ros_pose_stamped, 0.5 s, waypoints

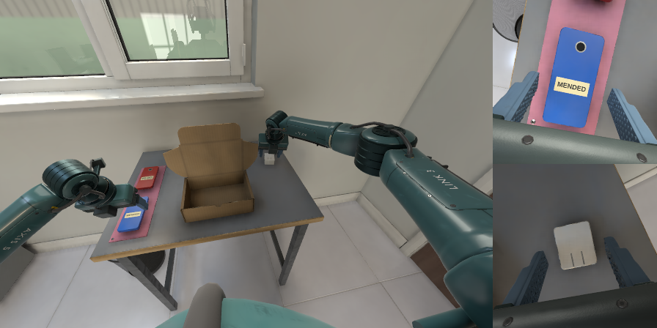R 702 -229 756, 42 -8 -90, -22 -97 -2, 66. L 493 269 767, 38 1 -92, 1 -100 0, 80. Base. Camera 114 -16 1185, 77 -14 -62, -18 -98 0
right_pose: {position: {x: 0.7018, y: -0.2292, z: 0.7564}, orientation: {x: 0.969, y: -0.111, z: 0.218, w: 0.016}}
right_gripper: {position: 0.0659}
left_pose: {position: {x: 0.4928, y: 0.2694, z: 0.7670}, orientation: {x: -0.981, y: -0.005, z: -0.196, w: 0.003}}
left_gripper: {position: 0.0800}
base: {forward: 0.0000, left: 0.0000, turn_left: 0.000}

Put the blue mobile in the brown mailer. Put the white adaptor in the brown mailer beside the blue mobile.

right_pose: {position: {x: 0.7151, y: -0.2349, z: 0.7292}, orientation: {x: 0.969, y: -0.113, z: 0.219, w: 0.020}}
right_gripper: {position: 0.0619}
left_pose: {position: {x: 0.5048, y: 0.2682, z: 0.7386}, orientation: {x: -0.980, y: -0.008, z: -0.197, w: 0.003}}
left_gripper: {position: 0.0760}
base: {forward: -0.0001, left: -0.0001, turn_left: 0.000}
